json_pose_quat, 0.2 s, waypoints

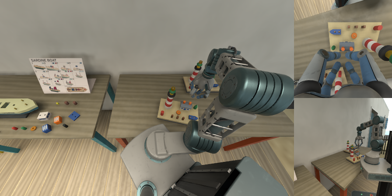R 156 -379 220, 0 0 -100, 100 -6 0, 26, tips 0 -22 158, 23 0 157, 0 23 158, -22 0 157. Base. Head -35 54. Camera -1 121 755, 48 -34 -81, -58 -82 0
{"arm": {"position": [0.156, -0.379, 0.220], "rotation": [0.001, -0.729, -0.684, -0.001], "gripper": 0.026, "thumb": [0.000, -0.022, 0.158], "index": [0.023, 0.000, 0.157], "middle": [0.000, 0.023, 0.158], "ring": [-0.022, 0.000, 0.157]}, "base": [0.000, 0.000, 0.000], "head": [-0.616, 0.948]}

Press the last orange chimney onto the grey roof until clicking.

{"done": true}
